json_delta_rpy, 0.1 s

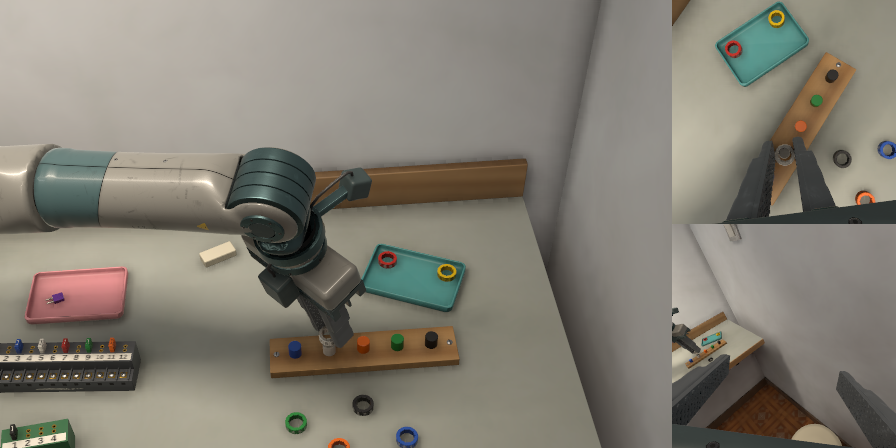R 592 -70 337, 38 82 -43, 74 -55 -39, 128. L 420 659 54, 16 20 -97, 77 -64 0, 23. Camera 511 0 877, -9 71 -70, 99 10 -2

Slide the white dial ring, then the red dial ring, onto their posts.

{"right": {"position": {"x": 0.0, "y": -0.1, "z": 0.0}}, "left": {"position": {"x": -0.2, "y": -0.1, "z": -3.0}, "grip": 0.00}}
